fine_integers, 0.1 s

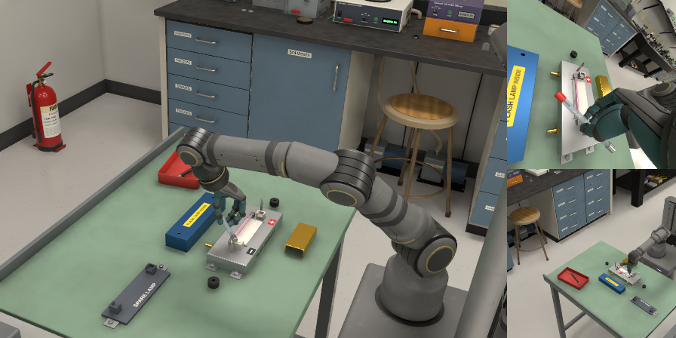R 484 60 96, 13 13 -98, -70 -69 -18, 5, tips 13 31 104, 18 48 105, 3 49 105. Base. Camera 43 1015 842, 32 -80 -50, -92 -40 5
48443,6014,9637,-27456,11436,-1038,508,1285,3087,10381,1844,4823,10468,299,4887,10496,0,0,0

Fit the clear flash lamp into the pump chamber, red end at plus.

45995,1690,9498,-23949,18116,-1589,0,1393,4320,9926,1764,4044,10183,399,4387,10296,-1,-16,-3
